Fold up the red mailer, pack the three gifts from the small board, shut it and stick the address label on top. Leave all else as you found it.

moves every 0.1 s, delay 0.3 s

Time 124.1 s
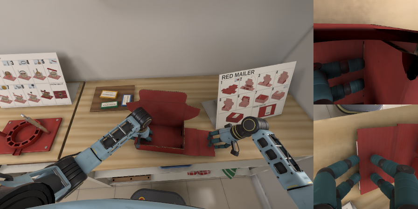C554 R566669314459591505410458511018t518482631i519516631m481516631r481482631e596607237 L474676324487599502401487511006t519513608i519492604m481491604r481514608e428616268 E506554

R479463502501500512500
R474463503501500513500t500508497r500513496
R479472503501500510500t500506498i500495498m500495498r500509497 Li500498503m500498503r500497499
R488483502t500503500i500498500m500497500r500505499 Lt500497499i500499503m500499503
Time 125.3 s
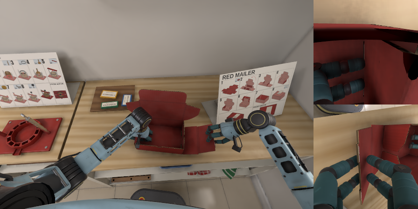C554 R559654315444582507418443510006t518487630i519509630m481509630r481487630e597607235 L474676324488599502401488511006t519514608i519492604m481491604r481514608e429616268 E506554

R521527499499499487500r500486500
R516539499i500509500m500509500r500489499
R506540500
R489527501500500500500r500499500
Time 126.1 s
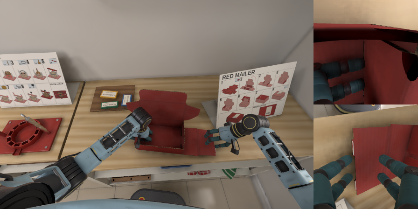C554 R564666315457590505410456509043t518470631i519530631m481530631r481468631e597606237 L474676324487599502401487511006t519514608i519492604m481491604r481514608e429616268 E506554

R473456503501500507500
R465450504500500505500
R458451505500500503500r500501500
R450456505
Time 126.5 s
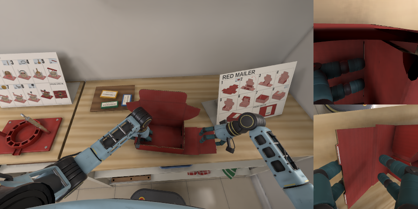C554 R556659315450587506414450509044t518470631i519530631m481530631r481469631e595608237 L474676324487599502401487511006t519514608i519492604m481491604r481514608e429616268 E506554

R445464506
R443472506r500502500
R443480506
R446488506e472509521
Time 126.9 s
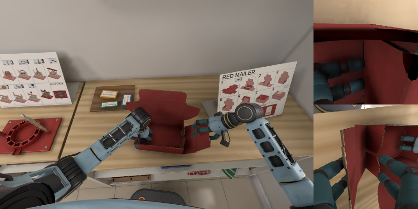C554 R543645317448585506415448509044t518469631i519530631m481530631r481469631e594609240 L474676324488599502401487511006t519514608i519492604m481491604r481514608e428616268 E506554

R451494505r500502500
R464497504
hold
hold
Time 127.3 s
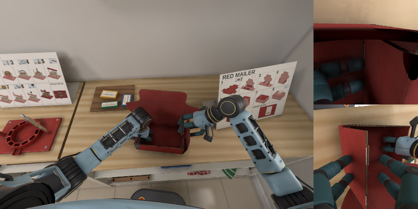C554 R527638319448585506415448509044t518470631i519530631m481530631r481469631e587611248 L475676324487599502401487511006t519514608i519492604m481491604r481514608e429616268 E506554

hold
R498501500r500504500
Rt500502500r500505500
Rt500501500r500502500
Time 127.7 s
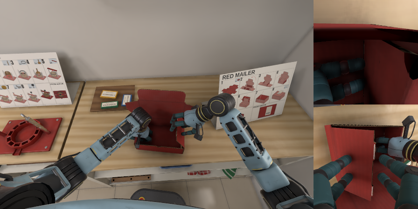C554 R520638319448585506415448509045t518469631i519530631m481530631r481468631e582612251 L474676324488599502401488511006t519514608i519492604m481491604r481514608e428616268 E506554

Rt500496501i500506501m500506501r500497501
Rt500484503i500517503m500517503r500485502
Rt500477502i500528502m500528502r500474501
Rt500472499i500530499m500530499r500474499
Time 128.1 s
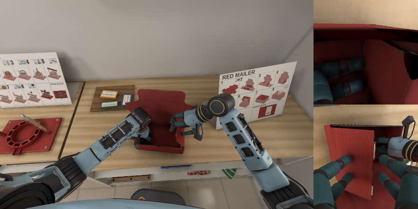C554 R520638319448585506415447509045t518469631i519530631m481530631r481467632e582612251 L474676324488599502401488511006t519514608i519492604m481491604r481514608e428616268 E506554

Rt500480497m500521497r500480497
hold
Rr500494499
Rr500496499
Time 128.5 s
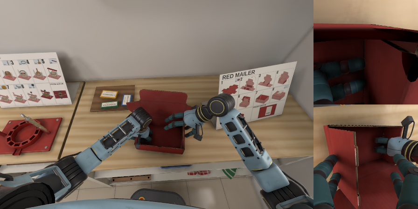C554 R520638319448585506415447509102t518440633i519559633m481559633r481441633e582613251 L474676324487599502402487511006t519514608i519492604m481492604r481514608e429616268 E506554

Rr500498500
Rr500501500
R503500500i500495500m500495500r500508501
R521501498i500489500m500488500r500514501
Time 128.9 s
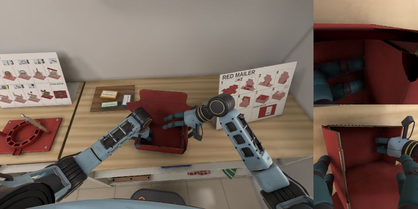C554 R520638319448585506416447509112t518434631i519565632m481565631r481432630e582613251 L475676324487599502401487511006t519514608i519492604m481492604r481514608e429616268 E506554

R542502496i500489500r500503501
R560503494i500490499m500490499r500496500
R568504494i500490499m500490499
R571505493i500490498m500489496e531486475
R571507493i500489491m500488490e527486476
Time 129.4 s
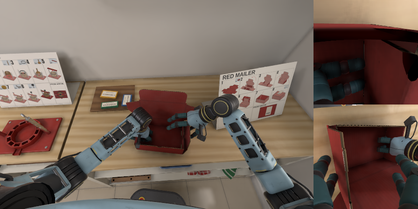C554 R525638319447585506416447509106t518434631i519556632m481556632r481440631e585612249 L475676324487599502401487511006t519514608i519492604m481491604r481514608e429616268 E506554

R570513493i500486485m500482483
R567520493i500484483m500485484
R559532494t500507502i500490498m500493499r500510503
R547541495t500521504i500485501m500488501r500531505
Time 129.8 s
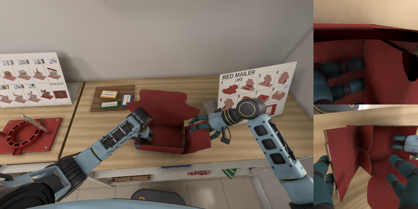C554 R546640317447585506416447509094t518434631i519544629m481543628r481434631e595608241 L474676324487599502401487511006t519514608i519492604m481491604r481514608e429616268 E506554

R530535497t500510500i500497495m500498496r500509499
R516522498t500506498i500501494m500500494r500503497
R506509500t500504497i500504494r500499496
Rt500508498i500501497r500506498
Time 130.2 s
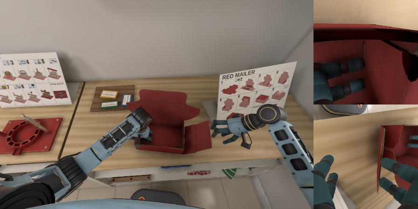C554 R565648315447584506416446509069t518442633i519528619m481528618r481444634e600605236 L474676324487599502401487511006t519514608i519492604m481492604r481514608e429616268 E506554

Rt500511492i500500498m500500499r500510494
Rt500514485m500500499r500511488
Rt500515483r500517482
Rt500511490i500499500m500499500r500514487
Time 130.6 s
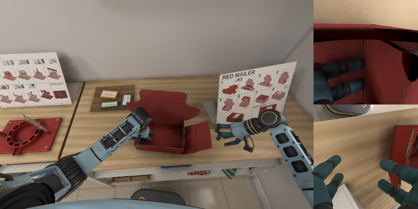C554 R569653314447585506416447509059t518453631i519528613m481528613r481451631e600604235 L474676324487599502401487511006t519514608i519492604m481492604r481514608e429616268 E506554

Rt500506499i500489495m500489495r500514497
R496501500500500501500t500502498i500501500m500501500r500503496
R484507499500501504500t500505497i500495498m500495498r500506497 L498508499500500502500
R469512499501501508500t500500497i500505502m500505502r500498496 L498507499500499503500
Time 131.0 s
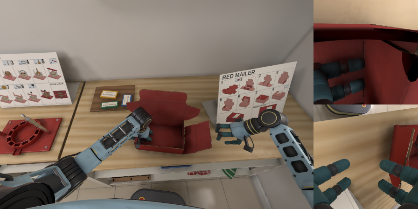C554 R569653314447585506416447509040t519471614i519527612m481527612r481469616e600604235 L474676324487599502401487511006t519514608i519492604m481492604r481514608e429616268 E506554

R451508501501501513500r500498498
R437498504502501516500
R428491507502501516500
R424490508502501513500i500502501
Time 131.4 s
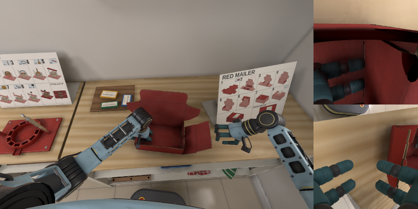C554 R566655314445583506417444509032t519475612i519523610m481523610r481475613e598606234 L474676324486599503402485511006t519514608i519492604m481491604r481514608e429616268 E506554

R427497508
R433504508501500503500e469516512
R448510506500500496500
R463512505499500490500
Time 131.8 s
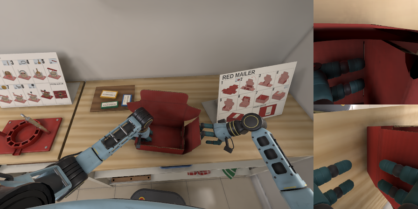C554 R546654316432573508427432509038t519473612i519527612m481527612r481473612e591611235 L474676324485599503402485511006t519514608i519492604m481491604r481514608e429616268 E506554

R478511502498500483500
R487510501498500478500m500502501
R493508501497500474500i500503501m500503501
R496507501497500472500i500502501
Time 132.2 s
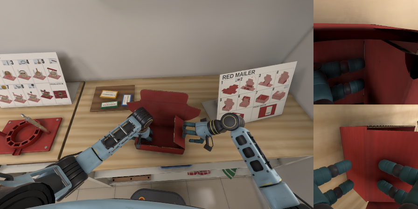C554 R529655318433574508427432509037t519473612i519526611m481526611r481473612e583615239 L474676324485599503402485511006t519514608i519492604m481491604r481514608e429616268 E506554

R497507501497500472500m500502501
R498507501497500472500
R498508501497500472500
R499510501497500472500
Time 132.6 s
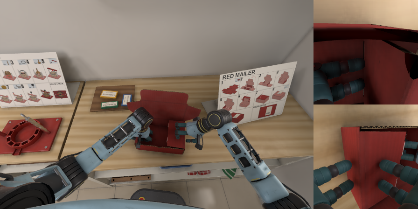C554 R526658318452588506413452510039t519473612i519527612m481527611r481473612e581615245 L475676324485599503402485511006t519514608i519492604m481491604r481514608e429616268 E506554

R500512501497500474500
R500514500498500478500
R500517500499500485500i500501500
R499519500499500491500m500501500
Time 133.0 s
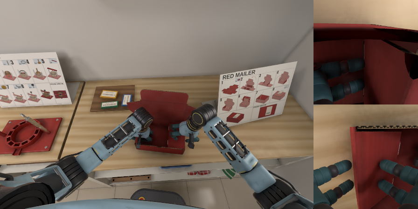C554 R526661318479598502403479512039t519473612i519528612m481528612r481473612e578614252 L475676324485599503402485511006t519514608i519492604m481491604r481514608e430616268 E506554

R500515500
R500510500i500501500
Rm500501500
hold
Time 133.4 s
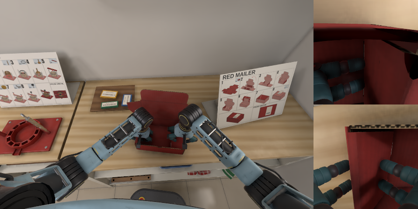C554 R526666318499600500401499512039t519473612i519528612m481528612r481473612e573613257 L475676324485599503402485511006t519514608i519492604m481491604r481514608e430616268 E506554

hold
hold
R501504499500500499500t500503498i500501500m500501500r500502498
R503506499i500501500m500500501
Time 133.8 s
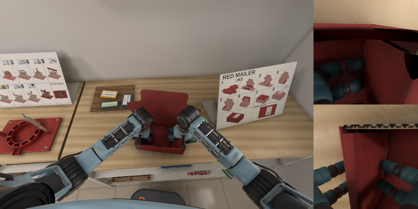C554 R526668318500600500401500512039t519473612i519527612m481527612r481473612e573613257 L475676324485599503402485511006t519514608i519492604m481491604r481514608e430616268 E506554

R504509499500500498500t500503498i500500501m500500501r500502498
R505510499500500498500t500503499i500500501m500500501r500503498
R504510500500500497500t500503500i500500501m500500499r500503499
R503511500i500500499m500500499r500504500
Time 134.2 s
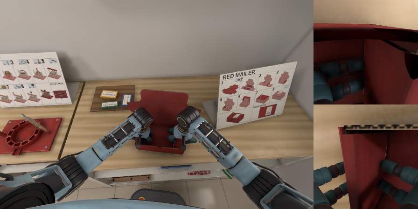C554 R527669318501600500401501512036t519475610i519527612m481528612r481474610e573614257 L475676324485599503402485511006t519514608i519492604m481491604r481514608e430616268 E506554

R502511500t500503498i500493497m500494498r500505498
R501511500t500507494i500484492m500485493r500512493
R501511500t500511491i500478487m500479487r500517487
R502511500t500508494i500483491m500483491r500513491
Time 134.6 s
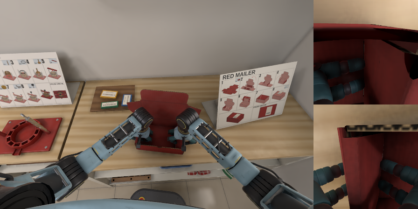C554 R528672318503600500401503512033t519478609i519527612m481527611r481478609e573614257 L475676324485599503402485511006t519514608i519492604m481491604r481514608e430616268 E506554

R502510500t500496502i500502501m500502501r500496503
Rt500493503i500508504m500508504r500492506
Rt500493504i500509505m500509505r500491508
Rt500498501i500504502m500504502r500495503
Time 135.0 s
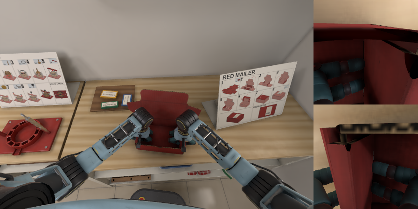C554 R529674318504600500401504512013t519484606i519514605m481514605r481485603e572614257 L475676324485599503402484511006t519514608i519491604m481491604r481514608e430616268 E506554

Rr500500501
Rt500501499r500502498
Rt500505500i500496501m500495501r500506499
R501506499499500500500t500505500i500495500m500495500r500506499
R502507499499500499500t500505500m500495500r500505500
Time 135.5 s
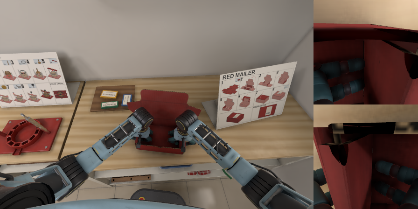C554 R528675318504600500401504512027t519478609i519521609m481521609r481477610e572614257 L475676324485599503402485511006t519514608i519491604m481491604r481514608e430616268 E506554

R503508499499500497500t500500499i500499500m500499500r500501500
R503509499499500497500t500505496i500493495m500493495r500508494
R504510499499500497500t500510492i500487490m500487490r500515488
R504510499499500497500t500512491i500484488m500484487r500518485
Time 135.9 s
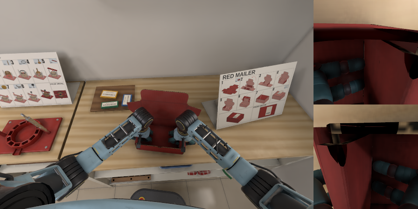C554 R528675318504600500401504512018t519483609i519517609m481517609r481483609e572614258 L475676324485599503402485511006t519514608i519491604m481491604r481514608e430616268 E506554

R505511499499500497500t500510493i500486489m500486489r500516487
R505512499499500497500t500508494i500488491m500488491r500514489
R505512499499500498500t500507495i500490493m500490493r500512491
R505513499499500498500t500506496i500492495m500492494r500511492
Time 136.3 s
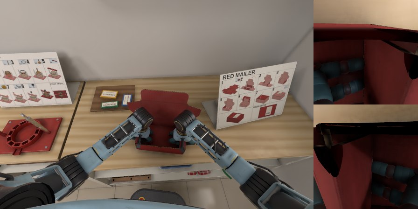C554 R529675318508600499401508512011t519485607i519513606m481513606r481485607e571614259 L475676324485599503402485511006t519514608i519491604m481491604r481514608e430616269 E506554

Rt500504497i500495497m500494497r500509494
Rt500503498i500496498m500496498r500507495
Ri500498499m500497499r500506496
Rt500502499m500498500r500505497
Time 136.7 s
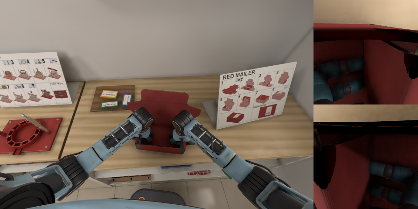C554 R530676318513599498402513512007t519487606i519510604m481510604r481487606e570613260 L475676324485599503402484511006t519514608i519491604m481491604r481514608e431616269 E506554

Ri500499500
Rm500499500
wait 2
R504511499499500500500t500505496i500495497m500495497r500510494
R504512499499500498500t500507495i500492495m500492495r500512491
R504511499499500498500
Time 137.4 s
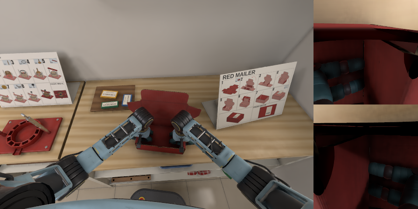C554 R530676318515599499402515512007t519487606i519510603m481510604r481487606e570613260 L475676324485599503402484511006t519514608i519491604m481491604r481514608e431616269 E506554

R503511499
Rt500508495i500492496m500492496r500513493
R502511500500500501500t500507496i500493497m500493497r500512494
Rt500506497i500494498m500493498r500511495
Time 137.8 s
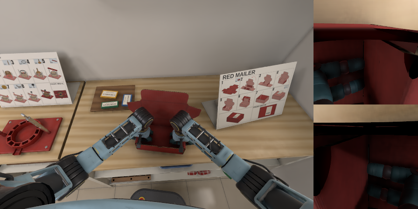C554 R530676318518598498402518512004t519488606i519508602m481508603r481488605e569613261 L475676324485599503402484511006t519514608i519491604m481491604r481514608e430616269 E506554

Rm500494499r500510495
Rt500505498i500495499m500495499r500509495
Rt500504498i500496500m500496499r500508496
Rt500503499i500497500m500497500r500506497
R502512500500500502500t500501499i500499500m500499500r500502499
R502513500500500503500t500501500i500499500m500499500r500501500
Rt500501500i500499500m500499500r500501500
Ri500500501m500500501
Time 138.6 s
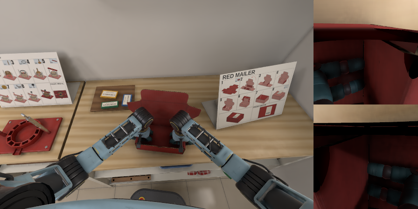C554 R530676318518598498402518512004t519488606i519508603m481508603r481488606e569613261 L475676324485599503402484511006t519514608i519491604m481491604r481514608e430616269 E506554

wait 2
R503513499t500500499i500502501m500501501r500501499
R504513499m500502501
R504514499i500502501
R504514499499500502500t500501499
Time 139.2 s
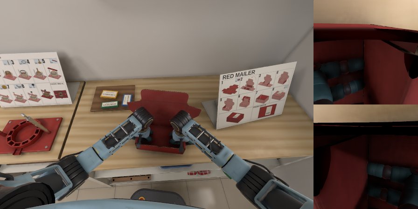C554 R530677318516599499402516512005t519487607i519508602m481508603r481487606e569613261 L475676324485599503402484510006t519514608i519491604m481491604r481514608e430616269 E506554

R504515499i500502502
Rm500502502r500502499
R505515499t500502499
hold
Rm500502503
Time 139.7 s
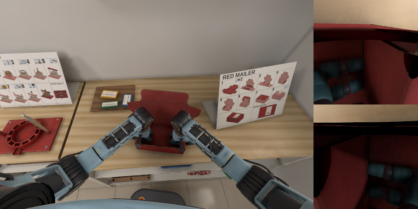C554 R530677318516599499402516512006t519486606i519509602m481509602r481486606e569613261 L475676324485599503402484510006t519513608i519491604m481491604r481514608e431616269 E506554

Ri500503503
Rr500503499
hold
Rt500502499
Ri500503504m500503504
R504513499t500495500i500510505m500511505r500496500 L498506499499500500500i500499502m500499502
R504500499t500483508i500526513m500526513r500483509 L497497501499501499500t500499500i500500501m500500501r500499500
R503485499500500503500t500474513i500540518m500540518r500471516 L495485503499501498500t500501500i500499500m500499500r500501500
R502464500t500482511i500543518m500543518r500478513 L495464503t500504500i500497500m500497500r500504500
R501448499500500503500t500491506i500541513m500541513r500489506 L496443503t500506500i500495500m500495500r500506500
R498437499t500498502i500532504m500533504 L496431500t500513504i500484506m500483506r500513504
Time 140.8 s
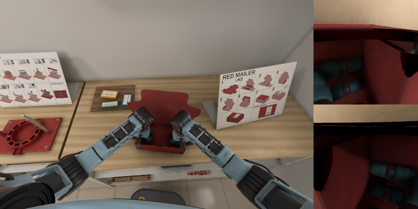C554 R530676318517599498402517512022t518476611i519514604m481514604r481478611e569613260 L475676324484599502402484511006t519513608i519491604m481491604r481514608e431616269 E506554

R500430498500501501500i500505500m500504500 L493429499500498500500t500519511i500476515m500475515r500520511
R504440495500507504500i500493497m500492497 L480443497500492500500m500480513r500518511
R509455493499513506500i500490497m500489497 L465462496500484500500t500511506i500486508m500487508e475492501
R512471491499518509500m500493498e513498493 L452481496501478500500i500493503m500494503e466493492
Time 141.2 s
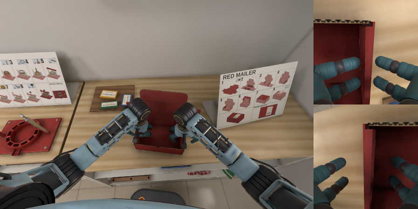C554 R530660317514599499402514512070t519462620i519549624m481549624r481462620e572612259 L473659324487599502402486512027t519524611i519481608m481480608r481523611e427615268 E506554

R513482490499521510500e519498490 L444492496501475500500t500502501
R514488490499522511500i500498499e524496489 L441497496501474499500i500498501m500498501
R515491491499523511500e526496487 L441499496501474499500e460490482
R516493492499523512500e526494486 L441500496501474500500e455483484
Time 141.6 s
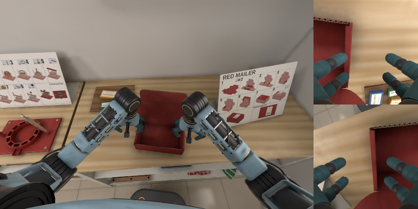C554 R533647315507600497403507524061t519462620i519540621m481539621r481462620e574612259 L463648323487599501401487496058t519538620i519464619m481464619r481537620e421613269 E506554

R516495495500523512500e527493486 L441500496502474500500e450477487
R517496497500522512500e526493485 L441500496502474500500e450472486
R518497500500522511500e522495484 L441500496502474499500e452470485
R518498501499522511500 L441500496501474499500e460472482
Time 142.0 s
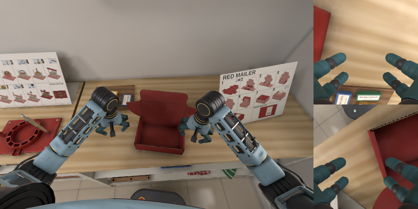C554 R537644313494600497412496547060t519462620i519538620m481538621r481462620e582610256 L445647322488599499406489469060t519538620i519462620m481462620r481538620e409611264 E506554

R518499502499523511500 L442499496501474499500
R519499503500523512500 L442499496501473499500
R519499503500523511500 L442499496502473500500
R520500503500523511500 L441500495502473500500
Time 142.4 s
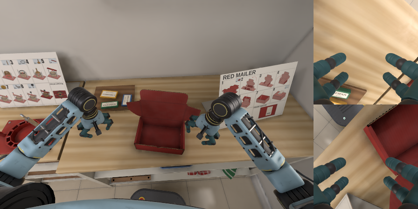C554 R542643313481598500427486567060t519462620i519538620m481538621r481462620e590609250 L427647321490599498418490444060t519538620i519462620m481462620r481538620e394602259 E506554

R519500503500523511500 L444500495502475500500
R519500504500523511500 L459500496501482500500
R519499503500523511500 L476500497
R519499503500522511500
